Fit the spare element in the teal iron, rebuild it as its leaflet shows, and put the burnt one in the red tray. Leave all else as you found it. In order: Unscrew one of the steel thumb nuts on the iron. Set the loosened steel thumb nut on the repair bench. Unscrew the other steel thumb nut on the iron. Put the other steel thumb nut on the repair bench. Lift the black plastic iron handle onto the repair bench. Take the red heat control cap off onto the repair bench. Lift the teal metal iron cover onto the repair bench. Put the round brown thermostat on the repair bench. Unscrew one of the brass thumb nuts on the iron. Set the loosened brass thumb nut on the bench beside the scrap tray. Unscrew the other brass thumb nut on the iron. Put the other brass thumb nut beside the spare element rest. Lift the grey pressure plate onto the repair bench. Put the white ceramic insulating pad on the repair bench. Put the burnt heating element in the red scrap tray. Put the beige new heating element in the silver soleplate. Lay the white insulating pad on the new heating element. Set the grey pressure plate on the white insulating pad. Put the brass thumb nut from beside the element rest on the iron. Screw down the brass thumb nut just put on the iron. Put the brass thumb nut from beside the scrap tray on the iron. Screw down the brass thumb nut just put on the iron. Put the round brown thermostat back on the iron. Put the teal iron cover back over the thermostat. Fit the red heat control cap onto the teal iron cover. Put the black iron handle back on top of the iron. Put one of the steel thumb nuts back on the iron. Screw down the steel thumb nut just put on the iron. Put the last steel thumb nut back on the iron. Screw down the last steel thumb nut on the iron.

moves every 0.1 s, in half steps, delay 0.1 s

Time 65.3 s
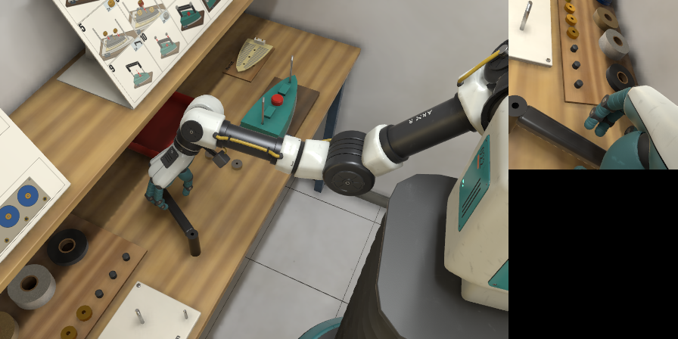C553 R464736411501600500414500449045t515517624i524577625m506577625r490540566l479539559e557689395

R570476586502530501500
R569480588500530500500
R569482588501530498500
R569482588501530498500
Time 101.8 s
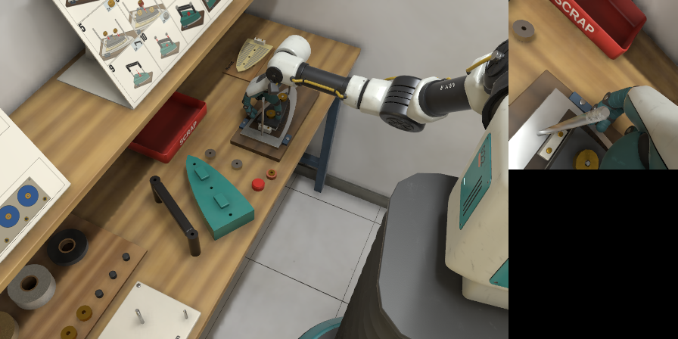C553 R514751488520598493408522534057t515510625i524583625m507582625r490541566l479539559e587686432

R493496525
R482494534
R469494527t499503500
R461496505t500505500
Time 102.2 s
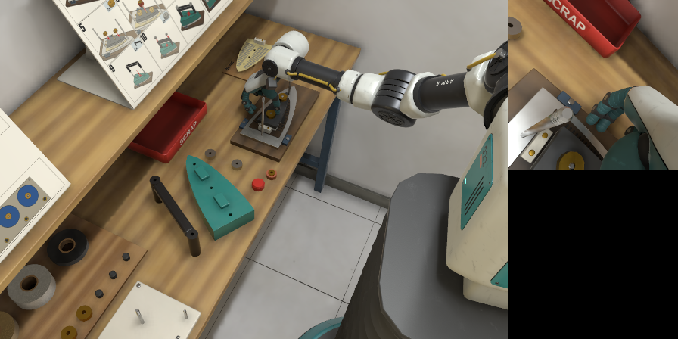C553 R511751493520598492408522534059t513508624i524583625m507582625r490541566l479539559e579682434

R459496484t502505500
R471496465t503505500
R490496454t506503500
R511498453t508500500
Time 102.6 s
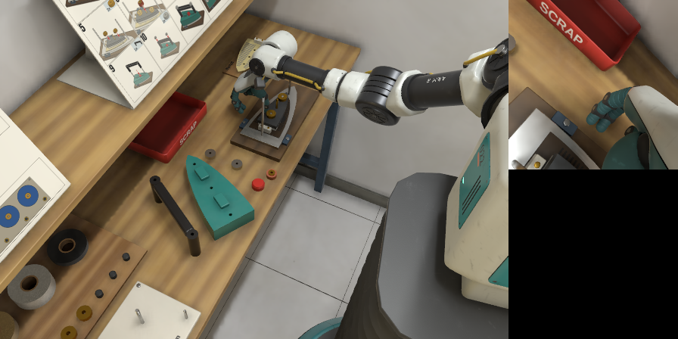C553 R505750490520598493408522533051t511517624i524583625m507582625r490541566l479539559e575682431

R531498466t507496500
R542496487t503495500
R541498509t501495500
R531498526t498495501
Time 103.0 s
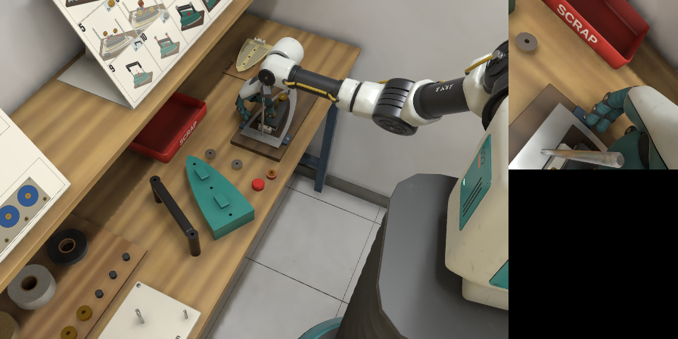C553 R511750486520598493408522534054t520513624i524583625m507582625r490541566l479539559e584686431

R511496538t496496501
R489494537t494499500
R471494528t493503500
R460494507t494506500
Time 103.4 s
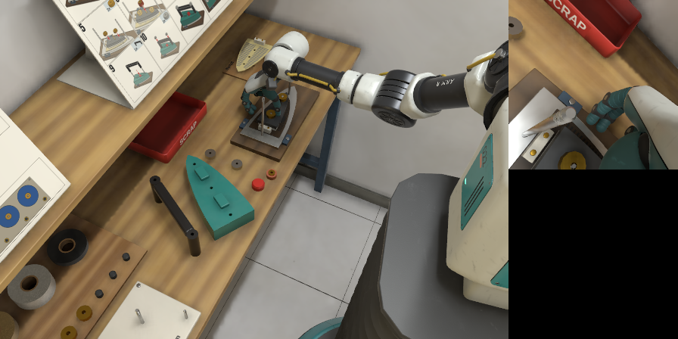C553 R512751493521598492408522534063t515504624i524583625m507582625r490541566l479539559e579682434

R458494486t498508500
R470496467t501507500
R488496456t505506500
R510496454t508503501
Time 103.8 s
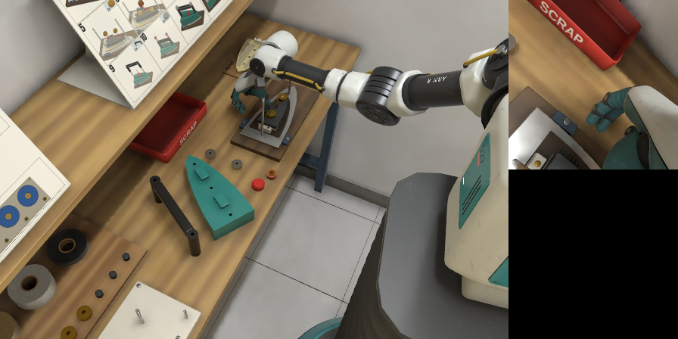C553 R505750490520598493408522533051t507517623i524583625m507582625r490541566l479539559e575682432

R531498463t510498501
R542498484t507494501
R544500506t503490501
R532500527t499489500
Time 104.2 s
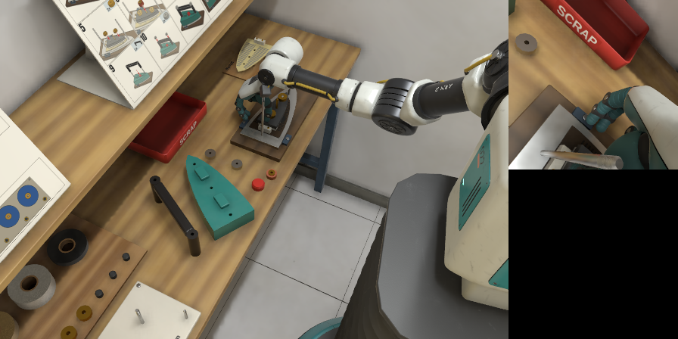C553 R511750486520598493408522534050t521517624i524583625m507582625r490541566l479539559e584686431

R514498538t496490500
R491496538t493494500
R471494528t492500500
R460494510t493505500
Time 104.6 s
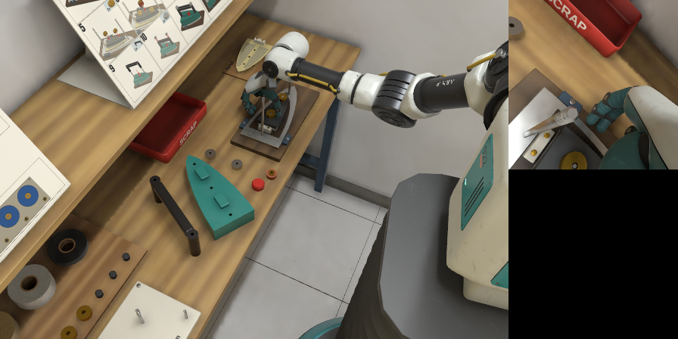C553 R512751493521598492409522534065t516502624i524583625m507582625r490541566l479539559e579682434

R457494487t496508500
R467494467t500509500
R487494455t505509500
R511496453t509506500
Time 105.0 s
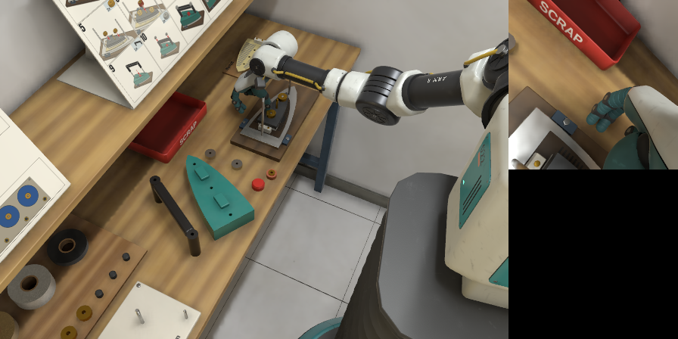C553 R505750490520598493408522533053t505515623i524583625m507582625r490541566l479539559e575682432

R530500460t512500501
R543500483t510494501
R545500507t505490502
R532498527t500490501
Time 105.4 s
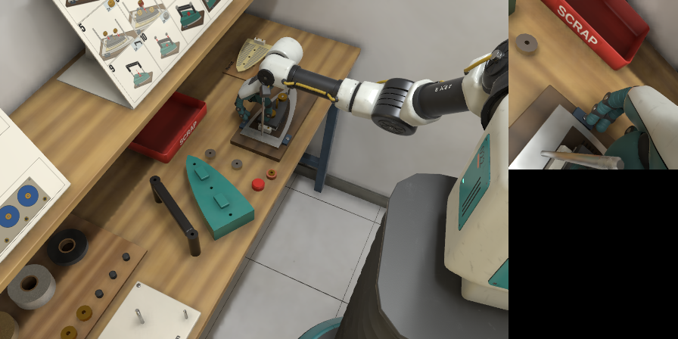C553 R511750486520598493408522534050t521517624i524583625m507582625r490541566l479539559e584686431

R514498538t497491501
R491496538t493495500
R471496528t492500500
R458494508t493505500
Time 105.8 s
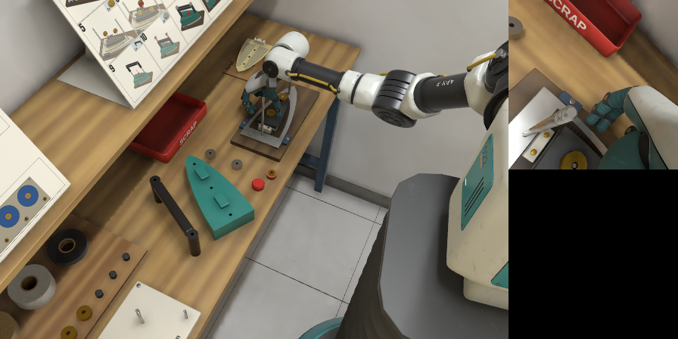C553 R512751493521598492409522534065t517503624i524583625m507582625r490541566l479539559e579682434

R457494487t496508500
R467494467t500509500
R490496454t504506500
R512498454t506502500
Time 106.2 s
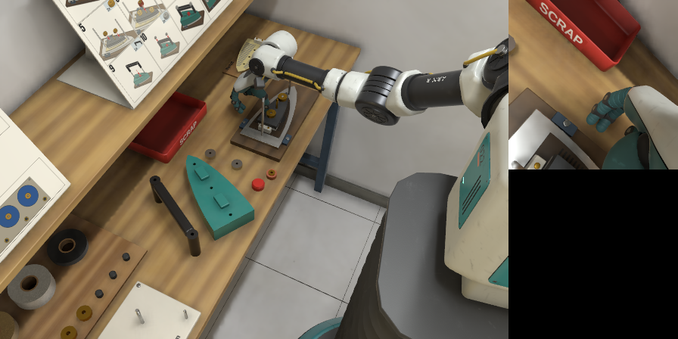C553 R505750489520598493408522533053t511515624i524583625m507582625r490541566l479539559e574682431

R533498467t505499500
R542498487t503495501
R543498510t500495501
R531496519t498496500
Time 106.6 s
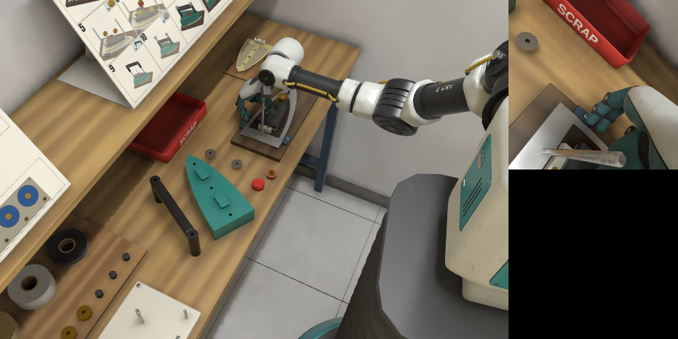C553 R512751486521598493408522534055t519512625i524583625m507582625r490541566l479539559e584686431

R515496514t496498500
hold
Rt498501500
Rt498502500
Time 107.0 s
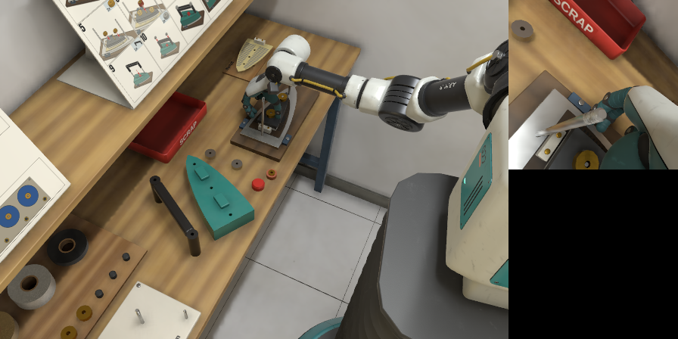C553 R514751488520598493408522534058t515509625i524583625m507582625r490541566l479539559e586686432

R500496500
R498496513
R493496530t500503500
R479494531
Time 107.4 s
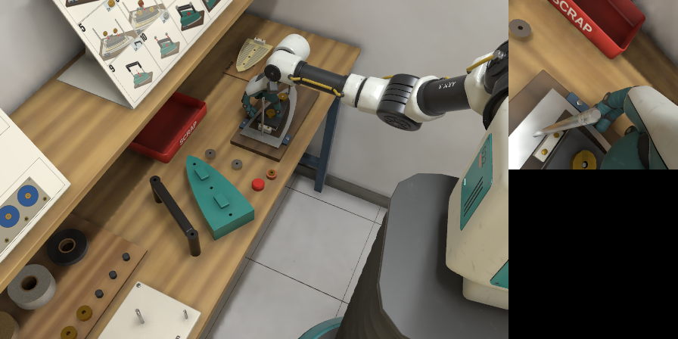C553 R513751491520598493408522534060t513508624i524583625m507582625r490541566l479539559e583684433

R465494519t502505500
R459496494t502504500
R467496475
R483496459t503501500
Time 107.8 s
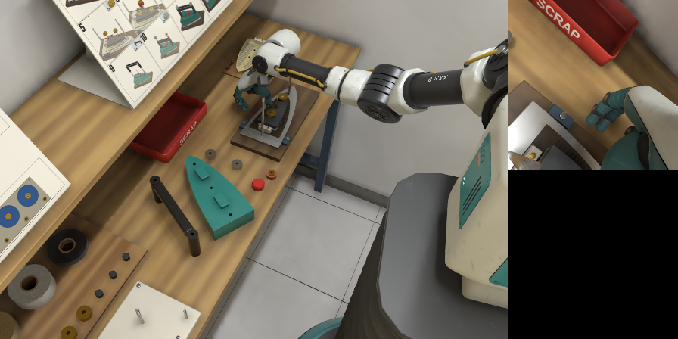C553 R507750493520598492408522533054t512514624i524583625m507582625r490541566l479539559e574680434

R504498455
R524498465t501498500
R539498479t500496500
R540496500t499495500
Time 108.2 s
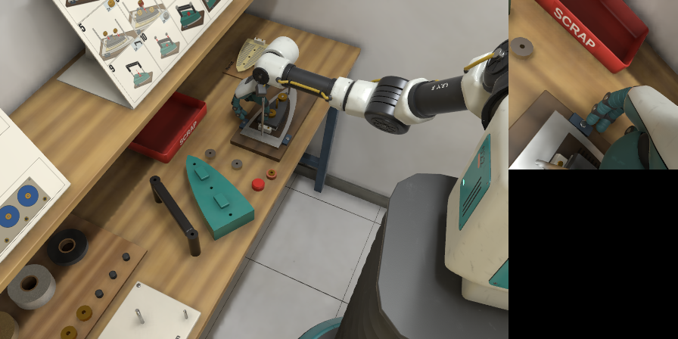C553 R509750485520598493408522534053t518515624i524583625m507582625r490541566l479539559e581686430

R535496519t497495500
R519496535
R501494538t496500500
R478494529t498502500
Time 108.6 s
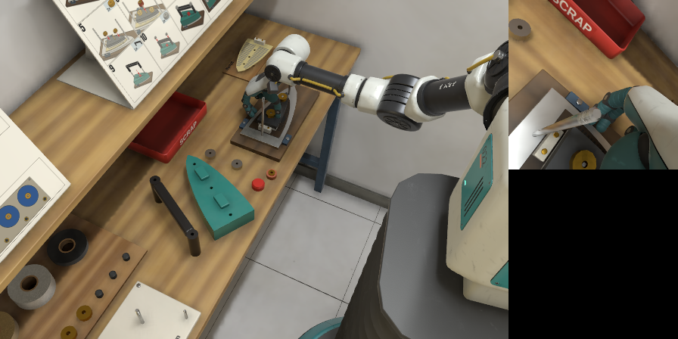C553 R513751491520598492408522534060t514507624i524583625m507582625r490541566l479539559e583684433

R465494516
R461496495t501504500
R465496476
R482498461t504502500
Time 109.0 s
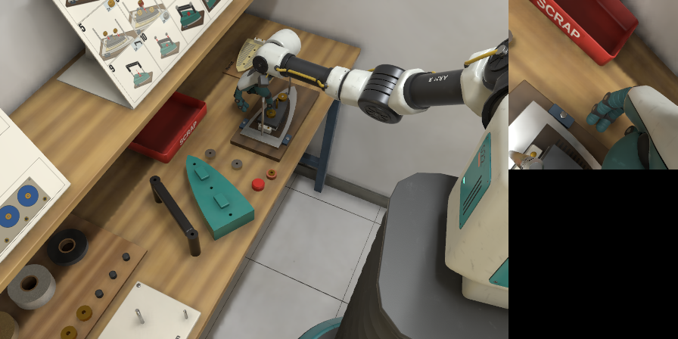C553 R506750492520598493408522533054t511513624i524583625m507582625r490541566l479539559e573680433

R502498454t505499500
R526498462t503498500
R540498477t502496500
R543498500t500496500
